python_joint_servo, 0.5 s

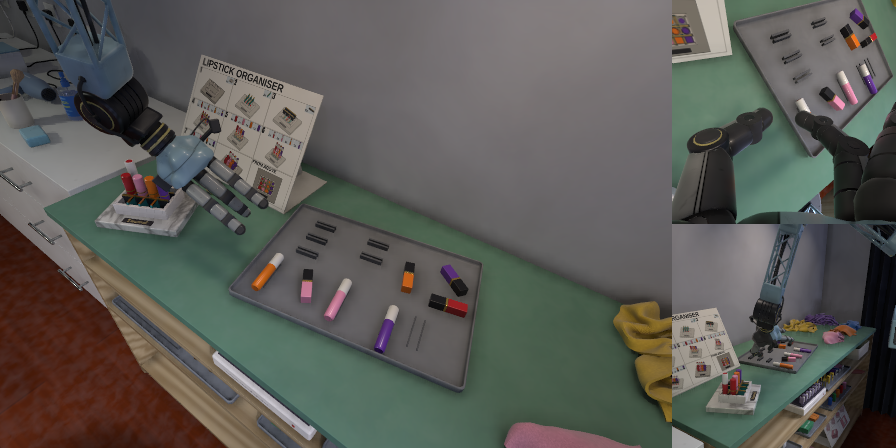R joints -9 49 9 118 90 -47 34, 671 -5 114, 31 -59 -75, -50 -77 40, 27, tips 0 -26 176, 30 124 158, 0 24 178, -30 125 157. Torso joints 643. Camera 224 -422 581, 70 30 -65, 45 -89 8
arm.servo_j([-0.153, 0.860, 0.164, 2.065, 1.580, -0.829, 0.586])
arm.gripper.move(0.027)
arm.move_thumb(0.000, -0.026, 0.176)
arm.move_index(0.030, 0.124, 0.158)
arm.move_middle(0.000, 0.024, 0.178)
arm.move_ring(-0.030, 0.125, 0.157)
torso.move(0.643)

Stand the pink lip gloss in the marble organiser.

arm.servo_j([0.163, 0.819, 0.195, 2.041, 1.696, -0.518, -0.023])
arm.move_index(0.030, 0.124, 0.157)
arm.move_ring(-0.030, 0.124, 0.157)
